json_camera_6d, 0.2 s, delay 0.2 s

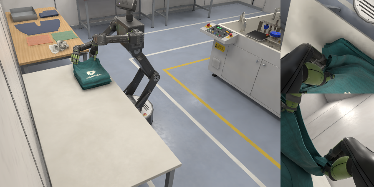R -618 -291 2367, -6 95 -30, 34 -27 -90, 2, tips 14 35 125, 22 52 126, 3 51 128, -13 47 122, -28 49 109. L -454 -329 2426, -5 95 -31, 34 -28 -90, 2, tips 15 -35 126, 22 -54 126, 4 -51 126, -13 -47 121, -28 -49 109. Base. Camera 1274, 2 -81 -58
{"right": {"position": [-0.618, -0.291, 2.367], "rotation": [0.940, 0.158, 0.303, 0.337, -0.266, -0.903], "gripper": 0.002, "thumb": [0.014, 0.035, 0.125], "index": [0.022, 0.052, 0.126], "middle": [0.003, 0.051, 0.128], "ring": [-0.013, 0.047, 0.122], "little": [-0.028, 0.049, 0.109]}, "left": {"position": [-0.454, -0.329, 2.426], "rotation": [0.940, 0.147, 0.307, 0.337, -0.279, -0.899], "gripper": 0.002, "thumb": [0.015, -0.035, 0.126], "index": [0.022, -0.054, 0.126], "middle": [0.004, -0.051, 0.126], "ring": [-0.013, -0.047, 0.121], "little": [-0.028, -0.049, 0.109]}, "base": [0.000, 0.000, 0.000]}

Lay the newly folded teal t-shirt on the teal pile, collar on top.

{"right": {"position": [-0.617, -0.282, 2.378], "rotation": [0.942, 0.158, 0.295, 0.329, -0.287, -0.900], "gripper": 0.000, "thumb": [0.017, 0.060, 0.115], "index": [0.019, 0.037, 0.120], "middle": [0.005, 0.041, 0.122], "ring": [-0.013, 0.047, 0.122], "little": [-0.027, 0.049, 0.109]}, "left": {"position": [-0.455, -0.320, 2.435], "rotation": [0.945, 0.140, 0.294, 0.324, -0.303, -0.896], "gripper": 0.000, "thumb": [0.017, -0.059, 0.118], "index": [0.020, -0.042, 0.122], "middle": [0.004, -0.044, 0.123], "ring": [-0.012, -0.046, 0.121], "little": [-0.028, -0.049, 0.109]}, "base": [0.000, 0.000, 0.000]}
